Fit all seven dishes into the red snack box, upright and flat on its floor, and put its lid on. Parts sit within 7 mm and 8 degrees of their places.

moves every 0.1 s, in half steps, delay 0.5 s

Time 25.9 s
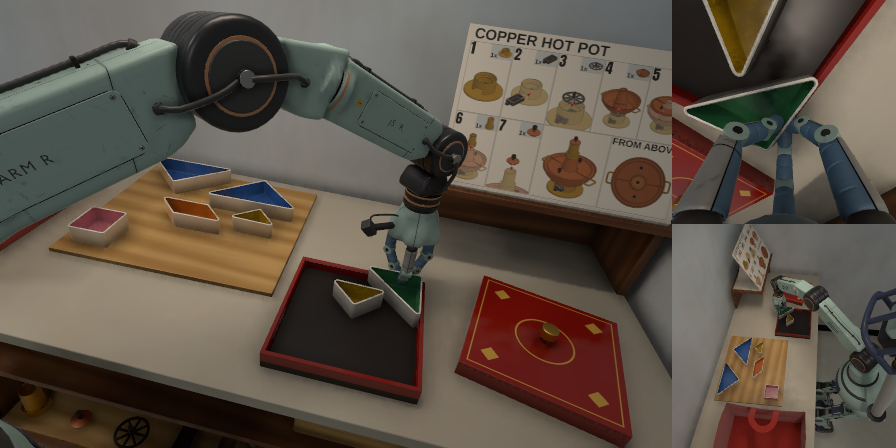C533 R544622398501600498518502598000t500491646i505505646m493505645e474528356

R472456503500508500500
R447460506500516500500i501500500
R415474512500526500500
R391486517500536500500
R375494519500542500500
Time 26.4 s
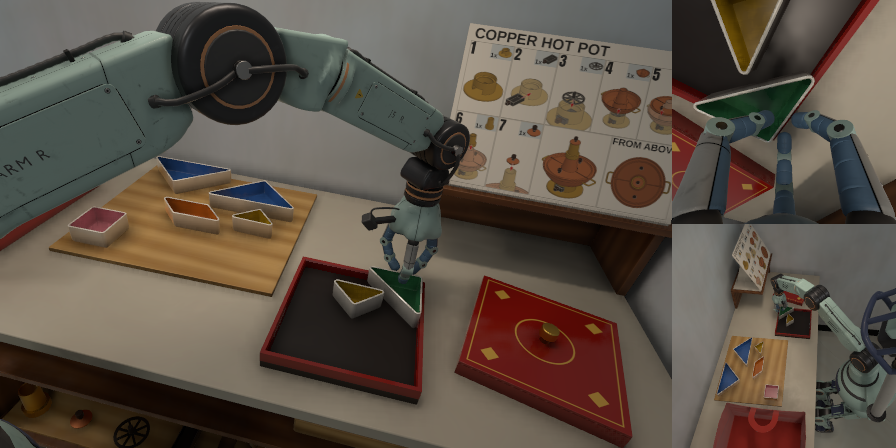C533 R544617398501600498518502598025t500477646i517511646m483510646e473525356

R368498519500542500500
R366500520500544500500
R366500520501544502500
R366500520501544502500
R365500518501544502500
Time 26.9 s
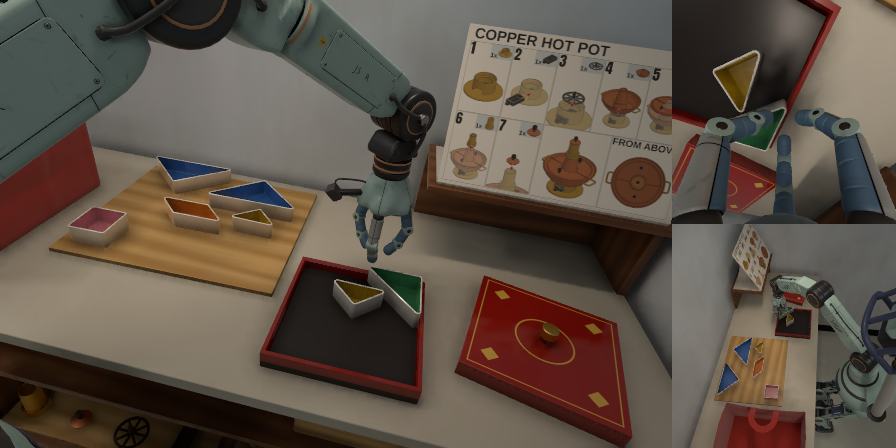C533 R526609400501600498537501593030t500477647i520512646m480512647e461508356

R368500519501544502500
R366500520500544503500
R366500520500544503500
R366502520501544502500
R368506519501544502500
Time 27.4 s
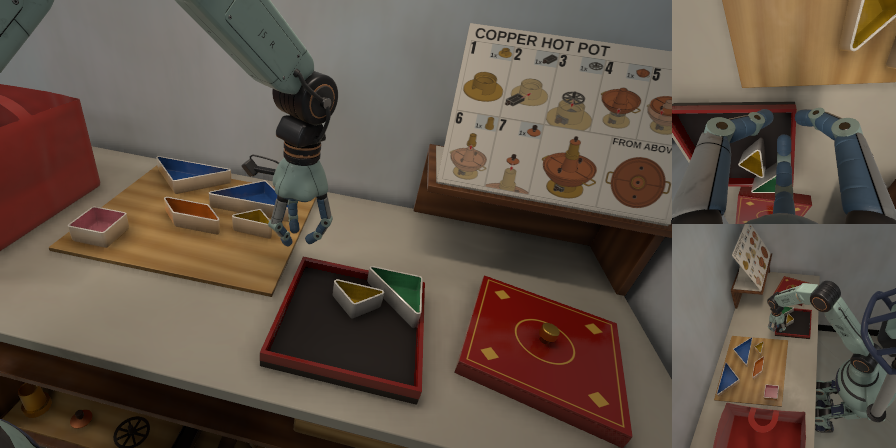C533 R490609406502600499571499571030t500477647i520512646m480512647e441493356

R369510521501544502500
R368516522501544502500
R369518521501544502500
R378518519501540502500
R393518516501536502500
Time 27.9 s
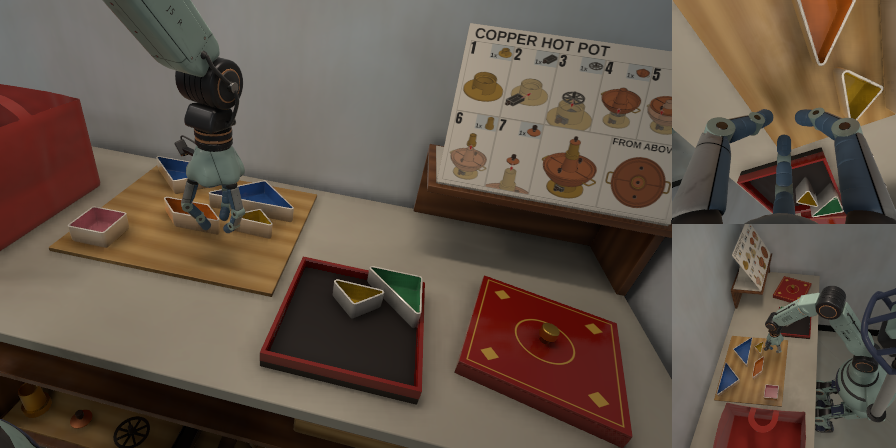C533 R453609411501600500593499536030t500477647i520512646m480512647e425485355

R422516512501526502500
R450512509500518503500
R475508506
hold
hold
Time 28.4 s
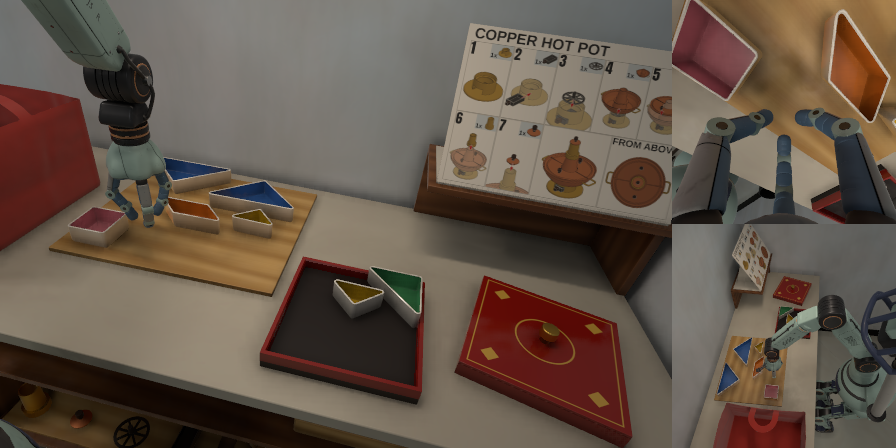C533 R418613417501600501600499497030t500477647i520512646m480512647e412485358

R500500500
hold
hold
hold
R500508500500502500500t500506500i497498501m504497500
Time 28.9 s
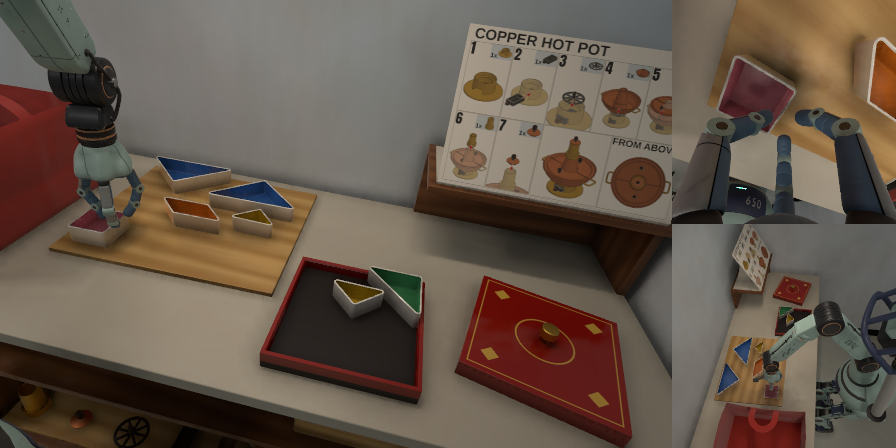C533 R405616419500600501599500483030t500477647i520512646m480512647e407487361

R498516501
R498522501t500506500i496497500m504497500
R500526503t500506500i495497500m505497500
R500526503502502499500t500506500i495497500m505498500
R498520501t500506500i495497500m505498500
Rt500506500i495497500m505497500
Rt500501500i495497500m505497500
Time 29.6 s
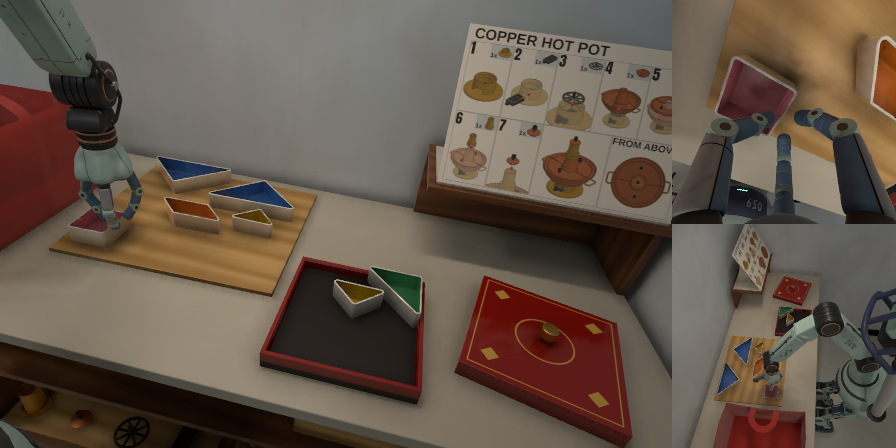C533 R405617419500600501598500482024t500481647i518511647m483510647e407488362

Rt500499499i495497499m505497499
Ri499499499m506496499
Rt500502499i498499499m504497499
Rt500515493i484491490m515491490
Rt500526484i471483476m527484475
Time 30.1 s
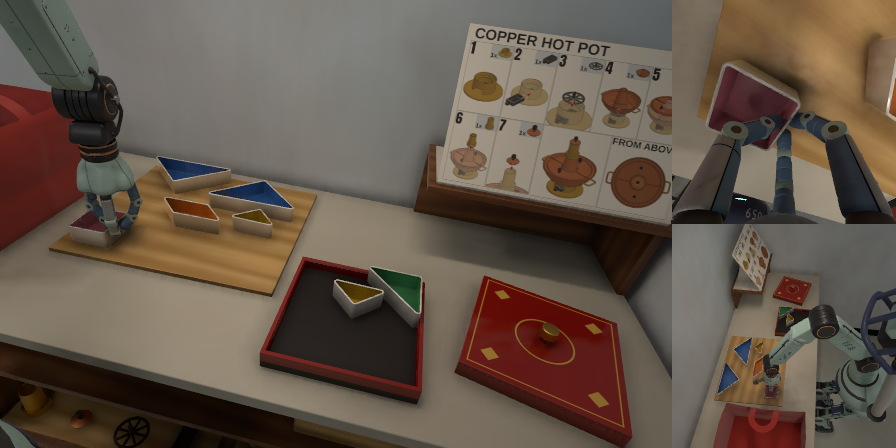C533 R405623419500600501598500482009t500489647i512507647m489507647e407491365

Rt500533476i464479463m535479462
Rt500531477i466479464
Ri466480465m533480464
hold
R500490500
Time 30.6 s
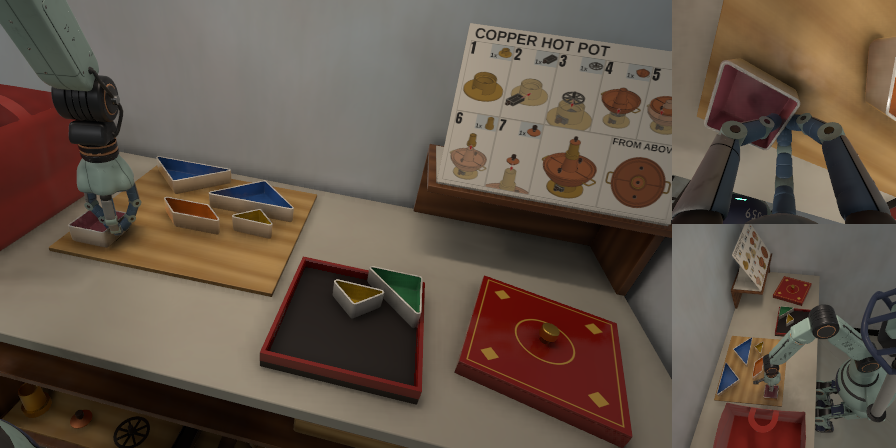C533 R405623419500600501598500482002t500489647i507505646m494504647e407491365

R500478500
R500462500
R502448499
R506446498500502500500
R514448495498508501500
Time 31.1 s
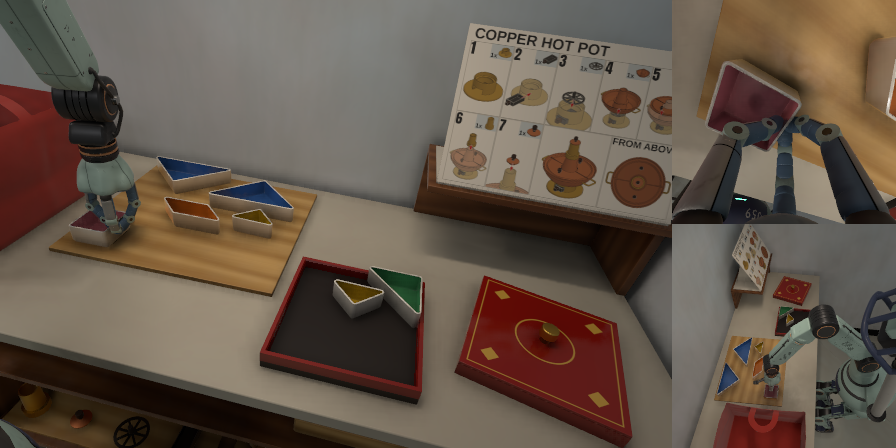C533 R405623419500600501598500482000t500492646i505504645m495504645e407491365

R534458485498520501500
R559470472500534500500
R585486461500548500500
R605496454500560500500
R614500450498566501500
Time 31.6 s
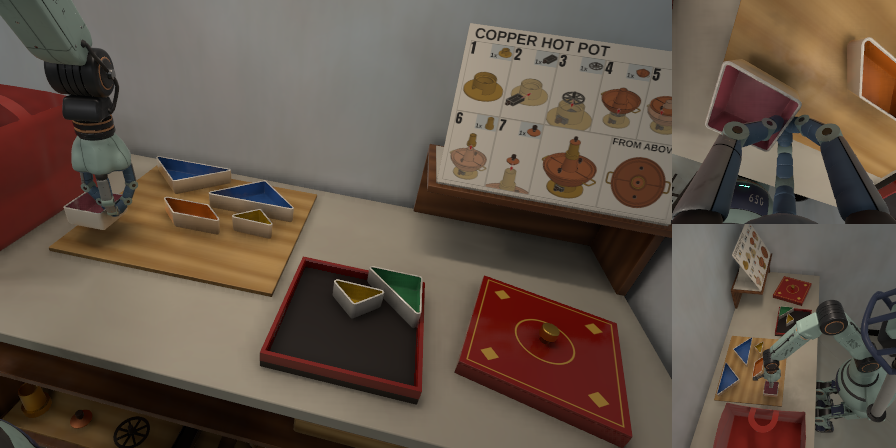C533 R406611419500600501598500480000t500492646i505504645m495504645e407485359

R617500447498568501500
R617498447500568500500
R617500447499568498500
R618500449499568498500
R618500449499566498500
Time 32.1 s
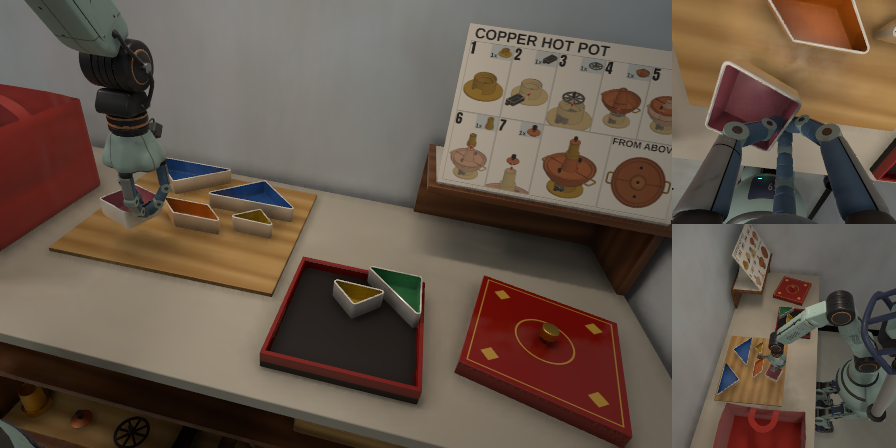C533 R427606409500600501582501442000t500492646i505504645m495504645e413480350

R620500448499568498500
R618500449499568498500
R618500449499568498500
R621502449499568498500
R621504449499568498500
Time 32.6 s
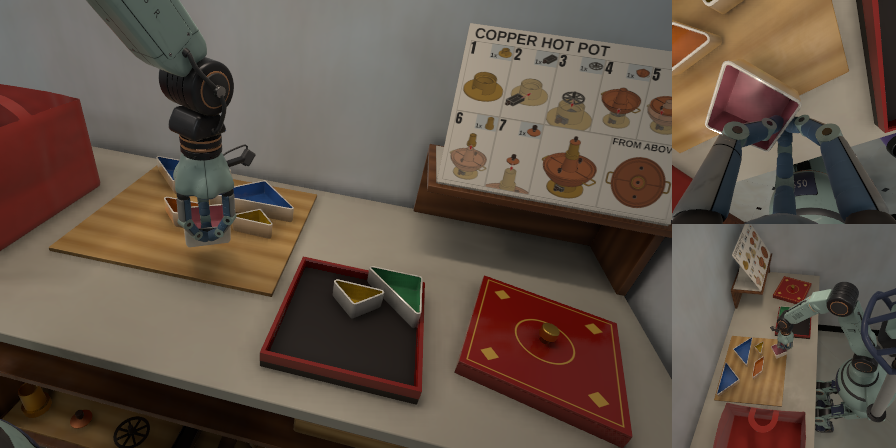C533 R459606395499600501531501405000t500492646i505504645m495504645e424479346

R620508450499568498500
R617510450499566498500
R615512451499564498500
R597512460499554498500
R575512468499542498500
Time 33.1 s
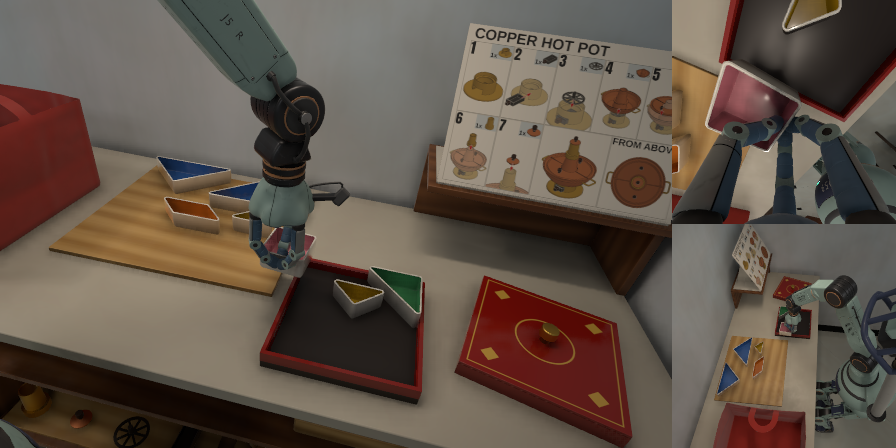C533 R492606381500600501468501405000t500492646i505504645m495504645e438483344

R546510482499526498500
R521508492500512497500
R507504500500504497500
hold
R500500500
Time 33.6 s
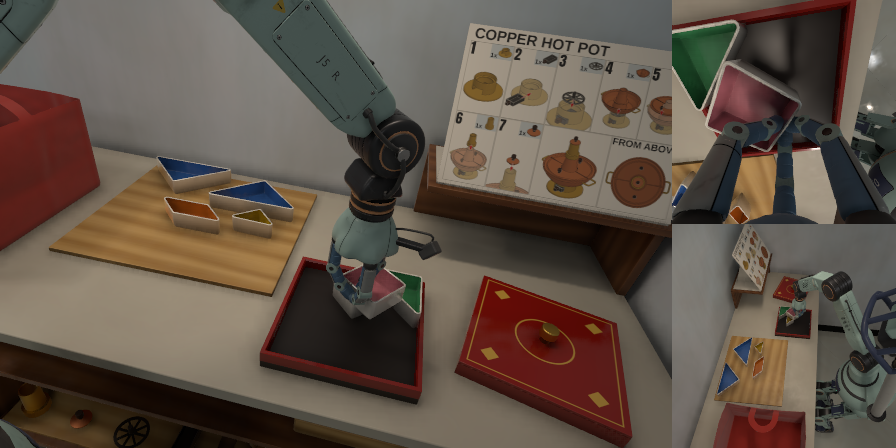C533 R521609368500600501422500438000t500492646i505504645m495504645e455492342

hold
hold
hold
R500502497500500497500
R501506494
R501508494500498497500
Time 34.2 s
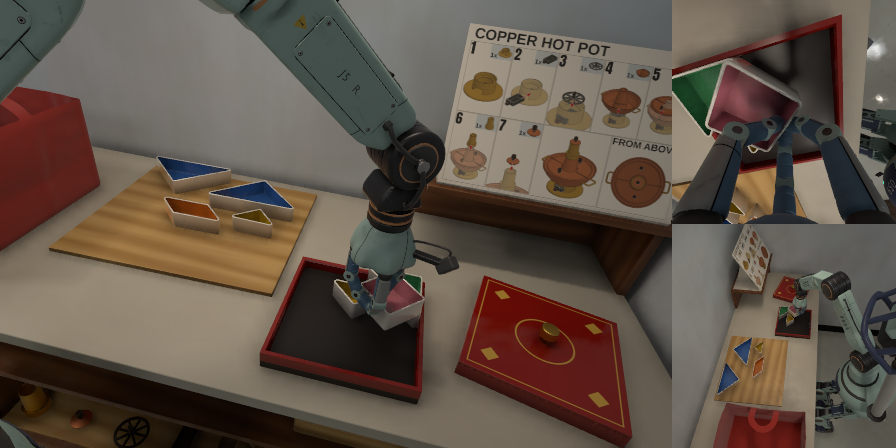C533 R525610366501600501416501445000t500492646i505504645m495504645e460495341

R500512497
R500518500
R501524502
R500526503
R499528506
R498528504
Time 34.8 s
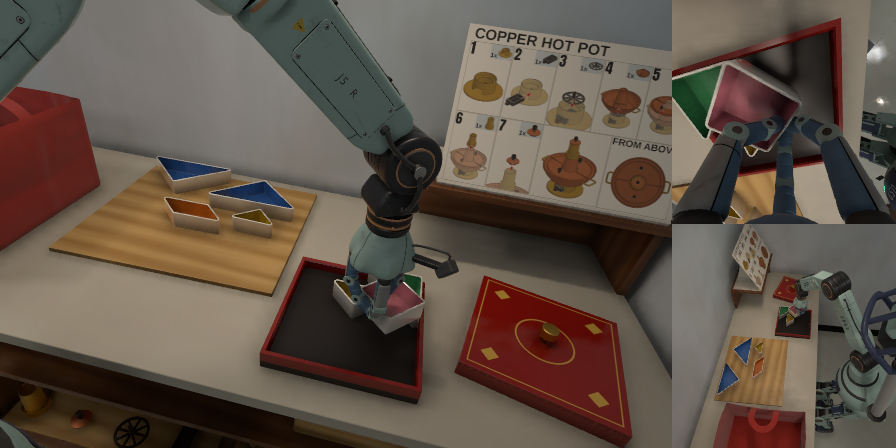C533 R525612365502600501417502444000t500492646i505504645m495504645e460495341

R501524502
R500516500
R500510500
hold
R500502500
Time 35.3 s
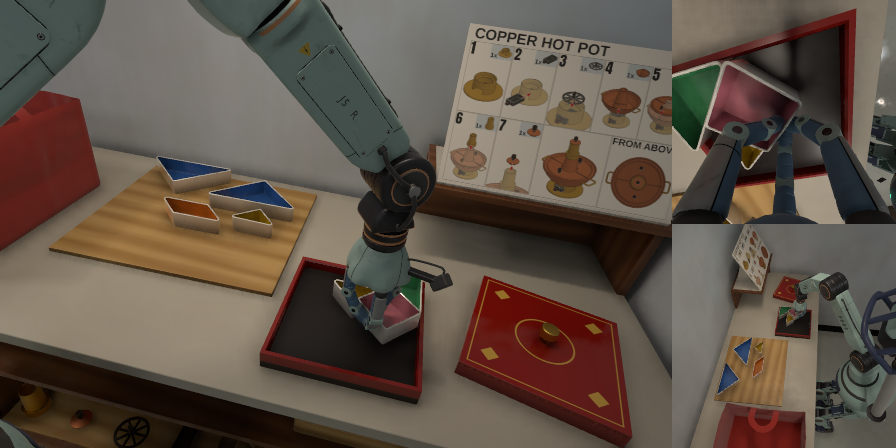C533 R525619366502600501417502444000t500492646i505504645m495504645e462498342

hold
hold
R499498498t500517490i481488485m519488485
Rt500501500i499500500m501500500
Rt500498500i502501500m498501500
